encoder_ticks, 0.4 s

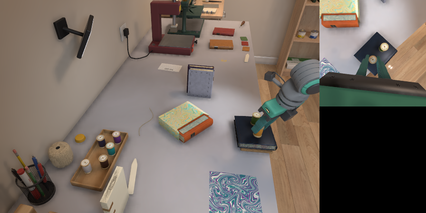R joints 66 73 -95 131 -124 90 68, 554 -37 74, 34 -2 -94, -7 -100 0, 29. Camera 214 560 658, 68 -38 -62, -51 -86 -4
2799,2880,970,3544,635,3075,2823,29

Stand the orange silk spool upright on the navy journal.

2798,2880,970,3543,635,3075,2822,46
